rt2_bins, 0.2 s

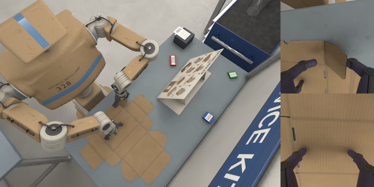R 384 -54 17, 0 1 -100, 2 100 1, 103, tips 0 -60 146, 0 59 147. L 279 112 30, -1 -17 -99, 2 99 -17, 45, tips 0 32 130, 0 -30 130. Base. Camera 601 -29 1049, -25 26 -93, 73 68 -1

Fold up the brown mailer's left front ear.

0 128 128 128 128 128 128 41 128 128 128 128 128 128 128 108 141 119 128 128 165 128 128 128 128 128 128 128 128 128
